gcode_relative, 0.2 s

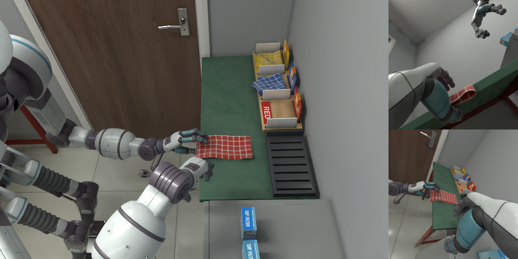R 692 -138 189, 1 0 -100, 50 86 0, 71, tips 21 13 153, 29 104 155, 5 103 154. L 695 156 3, 98 -4 -22, -22 1 -98, 64, tips 21 -16 153, 30 -100 154, 6 -100 155. Base. Camera 781 -649 1125, -8 62 -78, 100 3 -8

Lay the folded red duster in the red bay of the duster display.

T1 G91 G1 X0.0 Y0.0 Z0.0 A0.0 B0.0 C0.0 S70.9
T2 G91 G1 X-3.7 Y-0.2 Z0.8 A0.4 B0.3 C0.0 S64.6
